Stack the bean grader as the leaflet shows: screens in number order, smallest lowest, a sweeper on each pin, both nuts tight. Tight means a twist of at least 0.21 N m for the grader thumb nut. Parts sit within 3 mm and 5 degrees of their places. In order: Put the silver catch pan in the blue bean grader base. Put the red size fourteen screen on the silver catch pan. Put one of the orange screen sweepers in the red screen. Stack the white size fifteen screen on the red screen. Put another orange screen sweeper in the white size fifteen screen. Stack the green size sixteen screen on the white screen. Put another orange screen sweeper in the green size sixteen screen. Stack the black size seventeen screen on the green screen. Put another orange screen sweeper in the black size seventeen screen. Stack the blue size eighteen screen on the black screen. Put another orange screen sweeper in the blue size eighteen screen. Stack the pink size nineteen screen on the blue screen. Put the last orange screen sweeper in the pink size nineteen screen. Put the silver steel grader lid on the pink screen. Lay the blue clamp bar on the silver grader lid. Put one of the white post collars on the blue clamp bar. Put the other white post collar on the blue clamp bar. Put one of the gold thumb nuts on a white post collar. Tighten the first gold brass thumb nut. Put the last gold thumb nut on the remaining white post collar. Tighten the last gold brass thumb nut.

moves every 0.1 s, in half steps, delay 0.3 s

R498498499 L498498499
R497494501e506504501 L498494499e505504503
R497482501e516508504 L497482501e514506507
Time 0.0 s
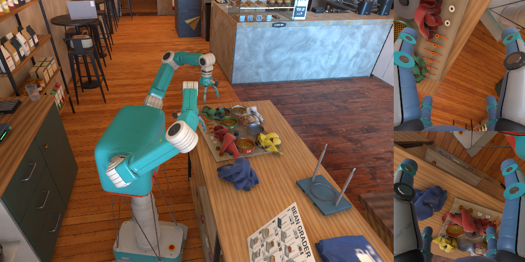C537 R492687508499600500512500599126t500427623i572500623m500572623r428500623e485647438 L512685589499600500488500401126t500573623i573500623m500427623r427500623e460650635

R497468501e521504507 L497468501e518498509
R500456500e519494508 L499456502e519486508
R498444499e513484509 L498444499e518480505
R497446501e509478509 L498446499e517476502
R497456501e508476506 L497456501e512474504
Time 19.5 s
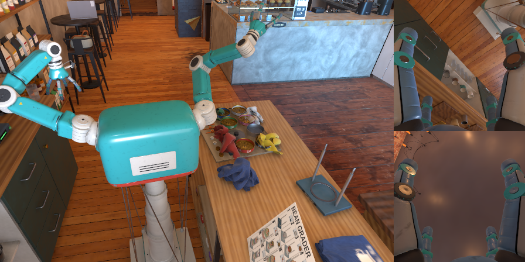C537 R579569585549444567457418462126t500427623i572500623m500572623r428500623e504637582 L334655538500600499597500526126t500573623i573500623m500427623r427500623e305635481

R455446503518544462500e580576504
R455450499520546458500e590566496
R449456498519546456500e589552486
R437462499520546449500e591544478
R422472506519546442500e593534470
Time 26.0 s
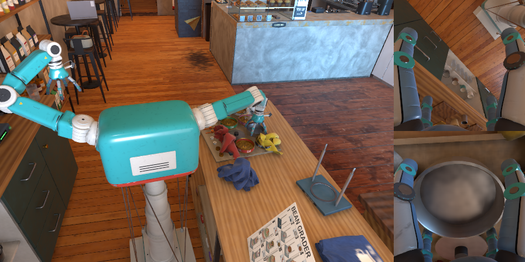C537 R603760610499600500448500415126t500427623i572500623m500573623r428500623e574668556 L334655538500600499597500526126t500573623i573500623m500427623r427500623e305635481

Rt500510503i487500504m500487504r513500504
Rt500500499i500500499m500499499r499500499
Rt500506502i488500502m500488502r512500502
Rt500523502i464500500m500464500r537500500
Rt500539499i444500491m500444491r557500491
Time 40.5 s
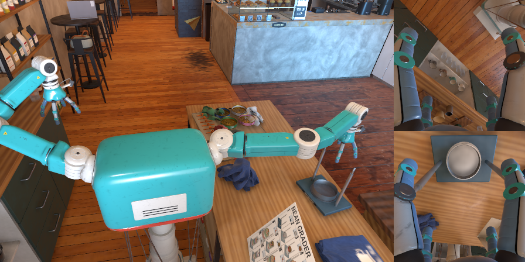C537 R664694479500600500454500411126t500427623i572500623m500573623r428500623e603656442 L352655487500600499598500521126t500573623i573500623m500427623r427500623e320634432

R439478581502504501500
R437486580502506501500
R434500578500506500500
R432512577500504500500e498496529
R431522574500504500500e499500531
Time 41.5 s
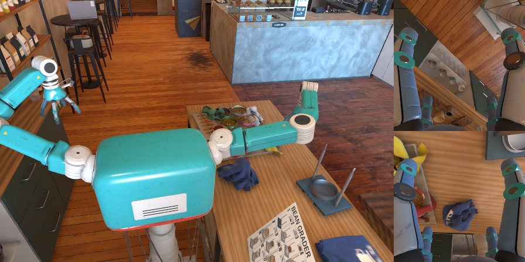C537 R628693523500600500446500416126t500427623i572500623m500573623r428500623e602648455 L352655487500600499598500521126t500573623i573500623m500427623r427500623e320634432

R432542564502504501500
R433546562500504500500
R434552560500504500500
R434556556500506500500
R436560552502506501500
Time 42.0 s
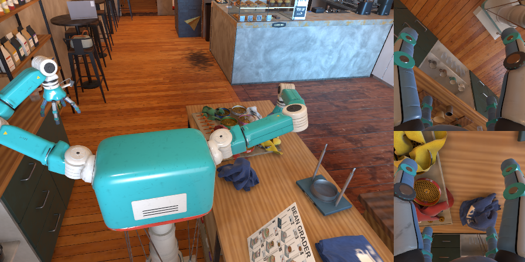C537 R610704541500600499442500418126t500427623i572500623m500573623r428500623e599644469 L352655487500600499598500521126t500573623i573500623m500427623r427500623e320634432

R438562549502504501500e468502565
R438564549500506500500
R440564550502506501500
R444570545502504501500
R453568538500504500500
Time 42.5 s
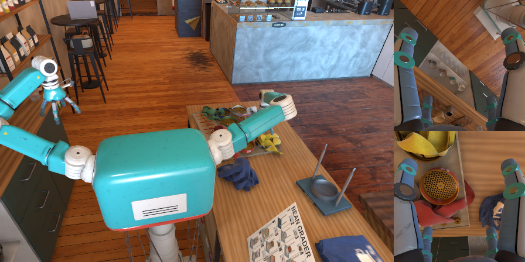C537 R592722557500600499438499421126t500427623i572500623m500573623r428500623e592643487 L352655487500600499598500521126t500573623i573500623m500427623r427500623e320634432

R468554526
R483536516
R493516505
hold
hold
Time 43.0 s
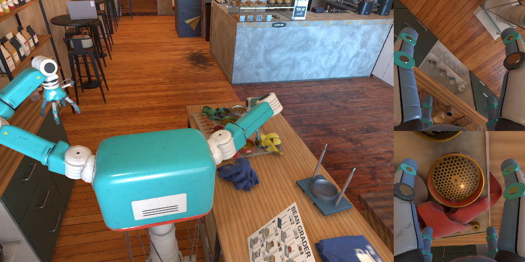C537 R580739567500600499435499424126t500427623i572500623m500573623r428500623e582650504 L352655487500600499598500521126t500573623i573500623m500427623r427500623e320634432

hold
R501510498
R500528500502500501500
R500548500
R500562500
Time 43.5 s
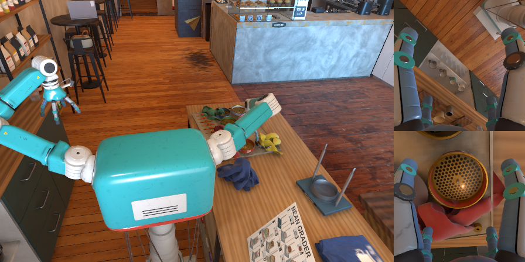C537 R579741568500600499436499424126t500427623i572500623m500573623r428500623e581652505 L352655487500600499598500521126t500573623i573500623m500427623r427500623e320634432

R500560500
R500548500
R501532498503502499500
R501520498
R501510498
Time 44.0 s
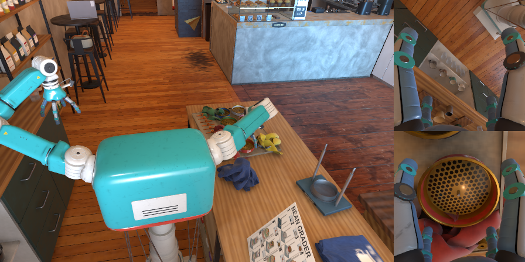C537 R579756568500600500436499424126t500427623i572500623m500573623r428500623e579659508 L352655487500600499598500521126t500573623i573500623m500427623r427500623e320634432

hold
hold
hold
Rt500509500i492500500m500491500r509500500
Rt500511501i491500502m500491502r508500502
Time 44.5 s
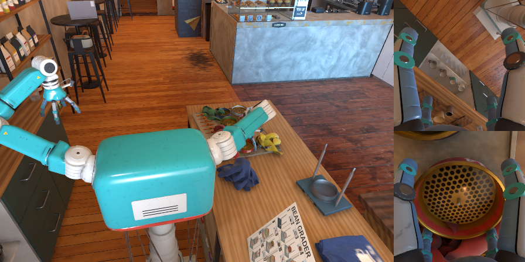C537 R579760568500600501435500424126t500427623i572500623m500573623r428500623e578663510 L352655487500600499598500521126t500573623i573500623m500427623r427500623e320634432

Rt500515504i477500505m500477505r524500505
Rt500500499i498500499m500501499r498500499
Rt500507501i488500502m500488502r513500502
Rt500524501i464500500m500464500r537500500
Rt500539499i443500492m500442492r559500491
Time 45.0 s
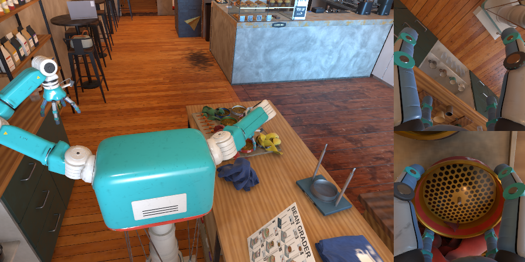C537 R579760568500600501435501424115t500436625i564500625m500565625r435500625e578663510 L352655487500600499598500521126t500573623i573500623m500427623r427500623e320634432

Rt500540498i442500491m500441491r559500490
R501486498
R501466498
R510444489500498500500
R528426469
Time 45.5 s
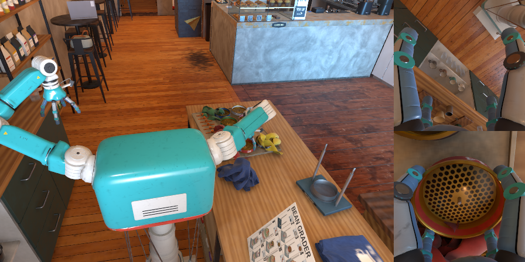C537 R579760568500600501435500424112t500437624i563500625m500563625r437500624e578663510 L352655487500600499598500521126t500573623i573500623m500427623r427500623e320634432

R549430449498496499500e542450446
R566450435e544460438
R575466427499494502500
R576470425499494502500
R576470425500494500500
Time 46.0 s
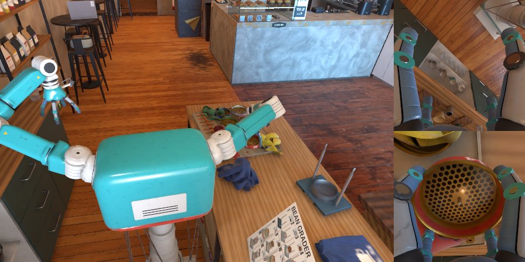C537 R587745560501600500437500423112t500437624i563500625m500563625r437500624e585653501 L352655487500600499598500521126t500573623i573500623m500427623r427500623e320634432

R576468425500494500500
R574466424500494500500
R569466421500494500500
R567462420500496500500
R562460417500496500500
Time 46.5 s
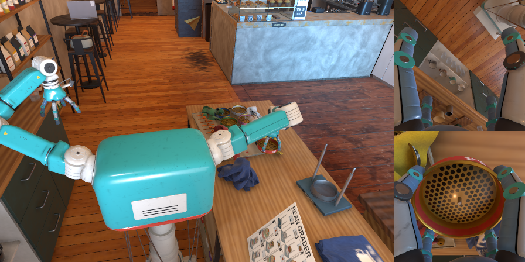C537 R608737539500600500441500419112t500437624i563500625m500563625r437500624e596647480 L352655487500600499598500521126t500573623i573500623m500427623r427500623e320634432

R559454418500496500500e512502413
R556446419500496500500e507506413
R553440422500494500500
R549434424498494499500
R547432428497494501500
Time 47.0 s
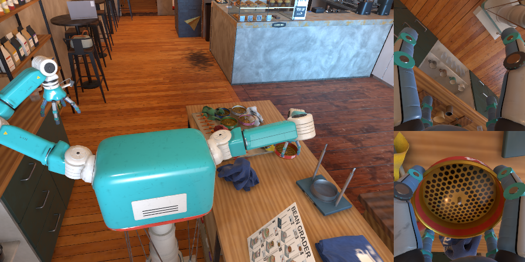C537 R625726517500600500445500417112t500437624i563500625m500563625r437500624e602646456 L352655487500600499598500521126t500573623i573500623m500427623r427500623e320634432

R546430430499494502500
R547428428500494500500e490502450
R546428427e491502457
R547430428500496500500e492496468
R549434429500494500500e493492478
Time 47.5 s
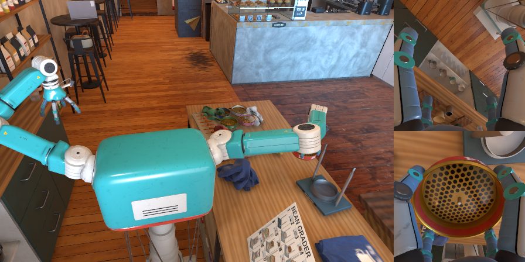C537 R638708497500600500450500414112t500437624i563500625m500563625r437500624e601646437 L352655487500600499598500521126t500573623i573500623m500427623r427500623e320634432

R554444429500494500500e495494488
R561462428500494500500
R551488443
R524518472
R506526492
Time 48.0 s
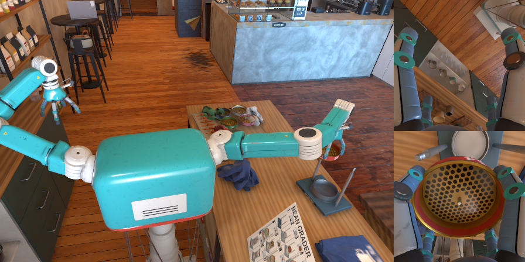C537 R652691476500600500454500411112t500437624i563500625m500563625r437500624e598645429 L352655487500600499598500521126t500573623i573500623m500427623r427500623e320634432

R500512500
R500500500
hold
hold
R504514502
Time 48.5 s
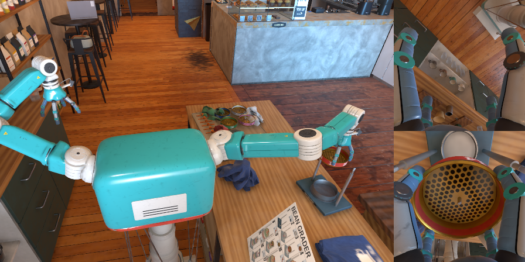C537 R657694471500600500455500411112t500437624i563500625m500563625r437500624e598646429 L352655487500600499598500521126t500573623i573500623m500427623r427500623e320635432

R509534505
R517560507
R523580508e515532524
R525588509e515538528
R524590510e514538534
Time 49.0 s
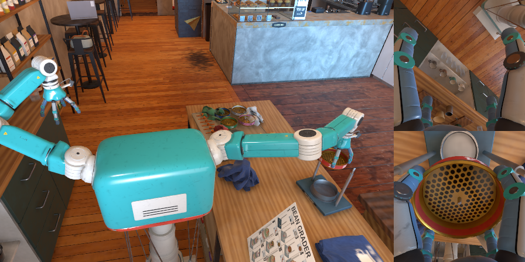C537 R659700471500600500455500411112t500437624i563500625m500563625r437500624e599647430 L352655487500600499598500521126t500573623i573500623m500427623r427500623e320635432

R523592508e512540541
R523588508e509548543
R519572503i442499490m500441490r558499490e505566530 Le500502500
R511560501e498574517
R504556500e495574518
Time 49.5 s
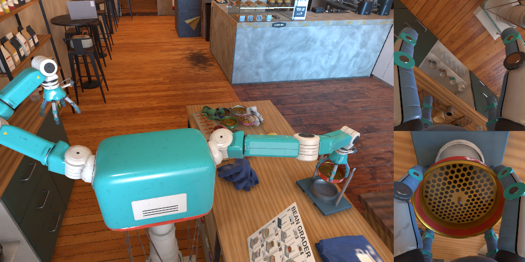C537 R665726473500600500455500411112t500437624i563500625m500563625r437500624e603657439 L352655487500600499598500521126t500573623i573500623m500427623r427500623e320634432

R502552501e492560519
R501548503e490546519
R499534502e495532518
R500520500
R501510498
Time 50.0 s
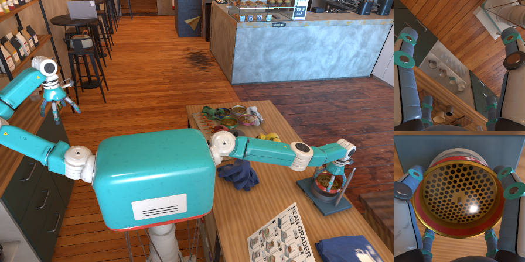C537 R668743474500600500455500411112t500437624i563500625m500563625r437500624e602675446 L352655487500600499598500521126t500573623i573500623m500427623r427500623e320634432

R500508500
R500506500
hold
hold
R500500500
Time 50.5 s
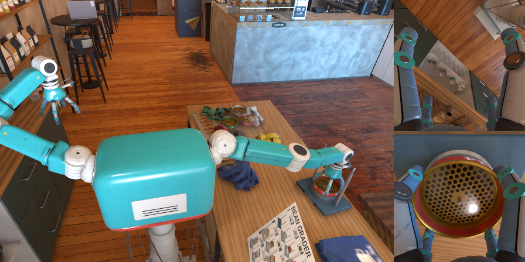C537 R667749474500600500455500411112t500437624i563500625m500563625r437500624e601680449 L352655487500600499598500521126t500573623i573500623m500427623r427500623e320634432

R500504500i442499490r558499490
Ri442499490r558499490
R501504498500500500500i442499490r558499490
Ri442499490r558499490
Ri442499490r558499490
Rt500529501i455499497m500454497r545499497
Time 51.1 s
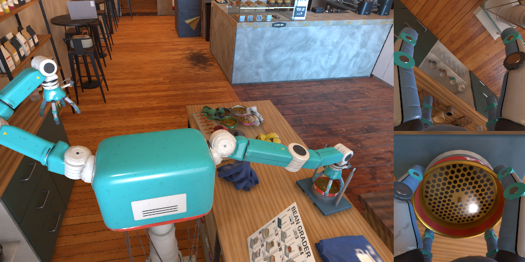C537 R667749474500600500455500411112t500437624i562500625m500563625r437500624e601681450 L352655487501600499598500521126t500573623i573500623m500427623r427500623e320634432

Rt500510501i485500502m500484502r516500502
Rt500499500i501500500m500501500r499500500
Rt500498500i502500500m500502500r498500500
Rt500497501i503500501m500503501r497500501
Rt500497500i503500501m500502501r497500501
Rt500493499i504500500m500503500r496500500
Ri504500499m500503499r497500499
Rm500503499r497500499
R500498500i503500499m500503499
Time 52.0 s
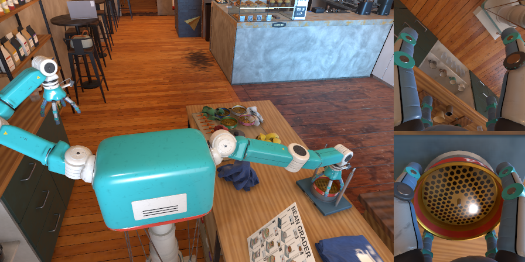C537 R668750474500600500455500411123t500432624i568500625m500569625r431500624e601681450 L352655487500600499598500521126t500573623i573500623m500427623r427500623e320634432

R500494500i502500499
R500478500
R500460500i501500499
R498452499
R498456499
R500474500
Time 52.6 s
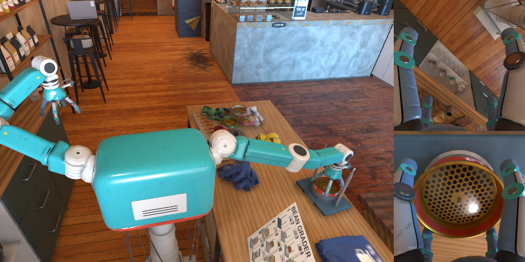C537 R668748474500600500455500411126t500427623i572500624m500572624r427500623e601680449 L352655487500600499598500521126t500573623i573500623m500427623r427500623e320634432

R500490500
hold
hold
R501478498t500505500i496500500m500496500r504500500
R501454498t500512500i488500500m500488500r512500500
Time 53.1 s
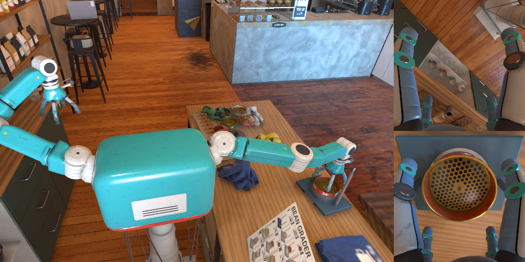C537 R667740474500600500455500411126t500427623i573500623m500572624r427500623e602676445 L352655487500600499598500521126t500573623i573500623m500427623r427500623e320634432

R500426500t500512500i488500500e503472486
R498404499t500510500i489500500m500491499r510500499
R499392497t500507500i489500500m500491499r510500499
R500390500t500505500i489500500m500490500r511500500
R499392502t500505500i489500500m500489500r512500500
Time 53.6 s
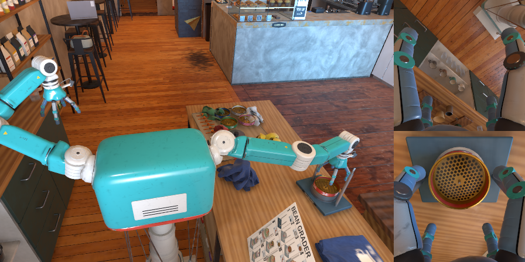C537 R668728474500600500455500411108t500439623i561500623m500561624r439500624e603672443 L352655487500600499598500521126t500573623i573500623m500427623r427500623e320634432

R494400503t500506500i489500500m500489500r512500500
R468434522500506500500t500507500i489500500m500489500r512500500
R439474542500512500500t500508500i488500500m500488500r512500500e494488460
R423506552499516502500t500508500i488500500m500488500r512500500e489484456
R415524557499518502500t500508500i488500500m500488500r512500500e490474468
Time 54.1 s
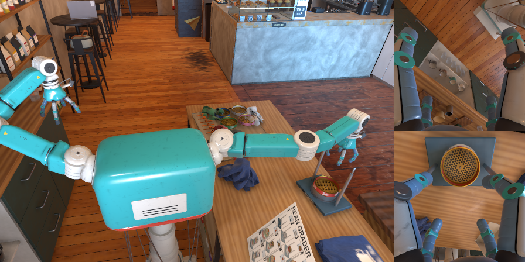C537 R666700475500600500454500411084t500448624i545500623m500546623r455500623e603658442 L352655487500600499598500521126t500573623i573500623m500427623r427500623e320634432

R415530559499518502500t500511500i487500500m500487500r512500500e494488481
R413530565500516500500t500512500i494500500m500489500r505500500
R417532562502518501500t500513500i494500500m500494500r506500500
R417530558502518501500t500507499i497500499m500497499r502500499
R415526557500516500500t500508497i484500494m500485494r517500494
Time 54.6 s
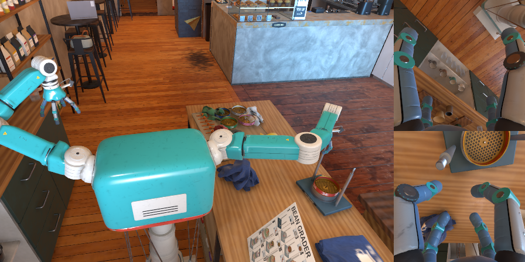C537 R644704491501600499441500419052t500463624i528500624m500529624r472500623e601654433 L352655487500600499598500521126t500573623i573500623m500427623r427500623e320634432

R413524558499516502500t500504500i498500500m500499500r502500500e505502525
R413522558501518503500t500508497i489500496m500489496r510500496
R414518556502518501500t500500501i506500502m500506502r494500502
R411514553500518500500r495500502
R408510553500518500500
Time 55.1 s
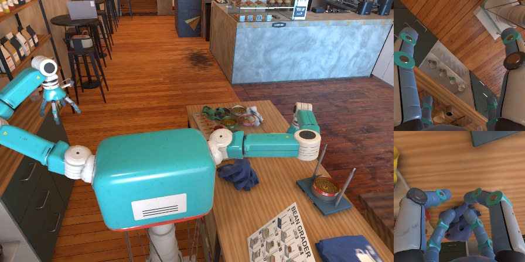C537 R621712507500600500429500430028t500477622i518500622m500519622r482500621e602654437 L352655487500600499598500521126t500573623i573500623m500427623r427500623e320634432

R410510554500518500500t500499501m500503501
R410510554500518500500
R410510554502518501500
R410510554502518501500
R408510553500518500500
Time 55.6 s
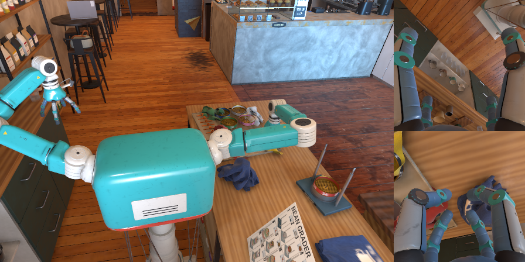C537 R596716523500600500418500443032t500477623i523500623m500523623r477500623e602649451 L352655487500600499598500521126t500573623i573500623m500427623r427500623e320634432

R410508554500518500500
R410510554500518500500
R408510553502518501500e456478588
R409508552502520501500e451480585
R409504552502520501500e445486582
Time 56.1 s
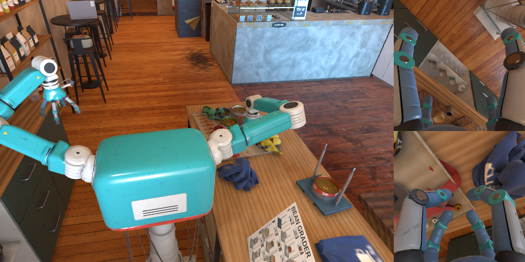C537 R571720539500600499409500458033t500477623i523500623m500523623r477500623e598643473 L352655487500600499598500521126t500573623i573500623m500427623r427500623e320634432

R409508549500518500500
R406504550500514500500
R405502547502514501500
R406502545502516501500
R406502545500518500500
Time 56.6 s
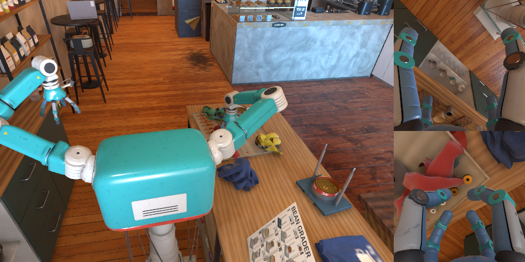C537 R545723554500600499403500474033t500477623i523500623m500523623r477500623e583639497 L352655487500600499598500521126t500573623i573500623m500427623r427500623e320634432

R403502546500518500500
R406500545502516501500
R412500542502516501500
R431500532500512500500
R456500520500508500500
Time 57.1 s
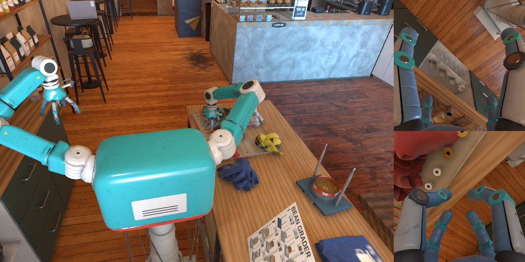C537 R519724567500600499401500490033t500477623i523500623m500523623r477500623e563640515 L352655487500600499598500521126t500573623i573500623m500427623r427500623e320634432

R479498509
hold
R501496498
hold
B501500500
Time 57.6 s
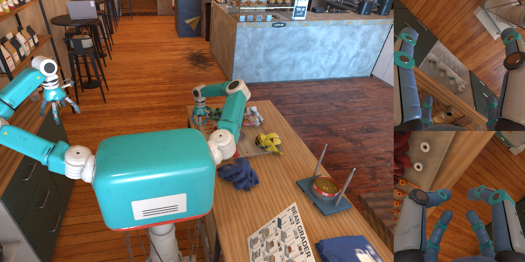C537 R505725574500600499400500498033t500477623i523500623m500523623r477500623e548644523 L352655487500600499598500521126t500573623i573500623m500427623r427500623e320634432

B508500502
B520500504
B534500508
B545501512
B553501515
B557501514
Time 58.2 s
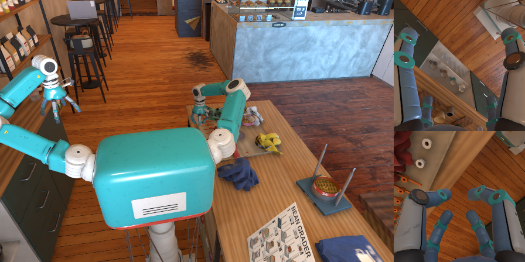C537 R504724577500600500400500498033t500477623i523500623m500523623r477500623e547643527 L351654490500600500598500521126t500573623i573500623m500427623r427500623e319634436

B556501511
B551502508
B543502506
B532503500
B517503496
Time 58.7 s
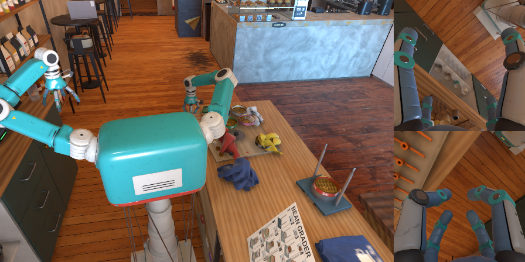C537 R490725608500600499400500493033t500477623i523500623m500523623r477500623e536643559 L341655514501600499597500526126t500573623i573500623m500427623r427500623e312634456

hold
hold
hold
hold
hold
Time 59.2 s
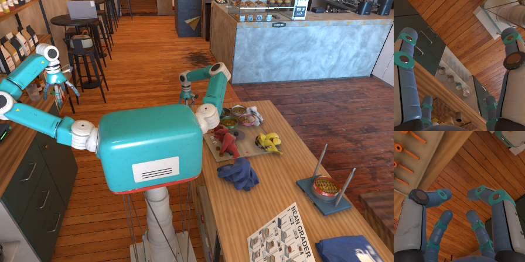C537 R484725622500600499400500491033t500477623i523500623m500523623r477500623e531643574 L337655525501600499596500528126t500573623i573500623m500427623r427500623e309634467

hold
hold
hold
hold
R501500503 B500500500
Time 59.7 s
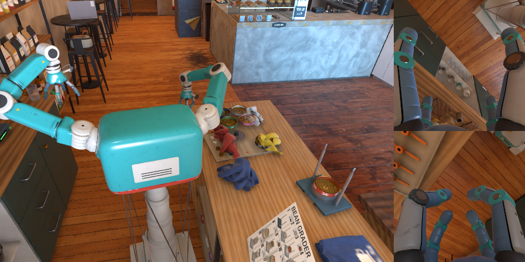C537 R485725622500600499400500491033t500477623i523500623m500523623r477500623e531643573 L337655526501600499596500527126t500573623i573500623m500427623r427500623e309634468

R502504517500506500500
R504512536500514500500
R508522561500520500500
R514530575500526500500
R518528559502522501500
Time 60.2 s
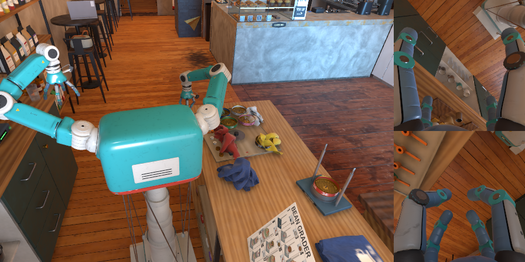C537 R485725624500600500400500493033t500477623i523500623m500523623r477500623e530645574 L337655525500600499596500527126t500573623i573500623m500427623r427500623e309634468

R519520537502516501500
R520512522502512501500
R519510515503510499500
R520510513501510498500
R519510510500510500500
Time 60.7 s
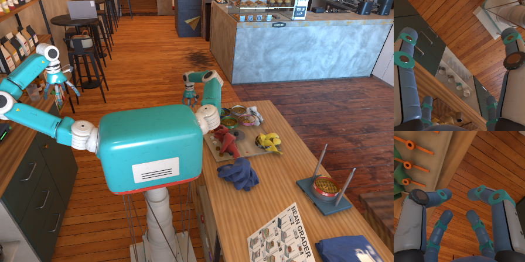C537 R489733639500600499401500513033t500477623i523500623m500523623r477500623e521657578 L337655525500600499596500527126t500573623i573500623m500427623r427500623e309634468

R520508509500510500500
R521508507500508500500
R522510505500508500500
R522510505500510500500
R524508506502510501500
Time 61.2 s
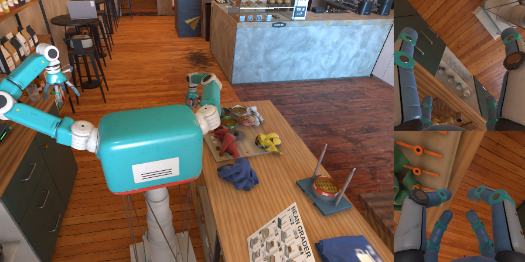C537 R494736643500600500402500522033t500477623i523500623m500523623r477500623e520661578 L337655525500600499596500527126t500573623i573500623m500427623r427500623e309634468

R523508503502510501500
R523508503500510500500
R523510503500510500500
R523510503500510500500
R524508501500508500500
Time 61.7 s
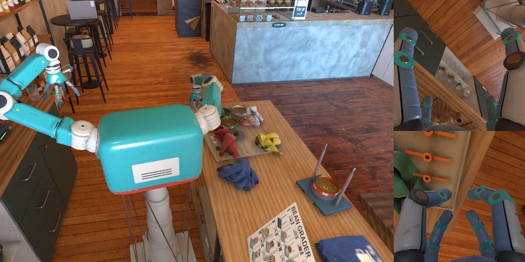C537 R501739644500600500405500531033t500477623i523500623m500523623r477500623e522664578 L337655525501600499596500527126t500573623i573500623m500427623r427500623e309634468

R525508500500506500500
R524508501500506500500
R524508501500506500500
R523508499500506500500
R525506500501508498500
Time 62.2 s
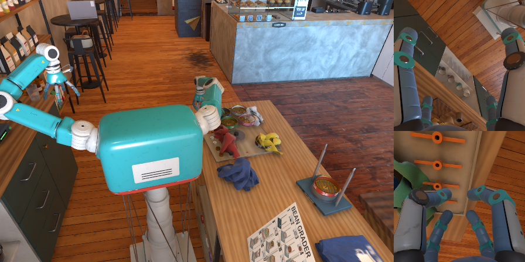C537 R507743645500600500408500538033t500477623i523500623m500523623r477500623e523667578 L337655525501600499596500527126t500573623i573500623m500427623r427500623e309634468

R525508500500508500500
R524508497500506500500
R524506497500506500500
R524506497500508500500
R522506498500506500500
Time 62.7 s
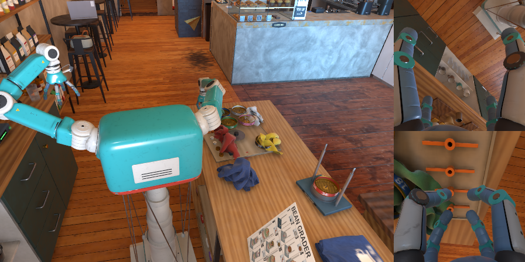C537 R514746646500600500410500545033t500477623i523500623m500523623r477500623e525670578 L337655525500600499596500527126t500573623i573500623m500427623r427500623e309634468

R512502499
R503498499500502500500
hold
hold
R502516488502498501500
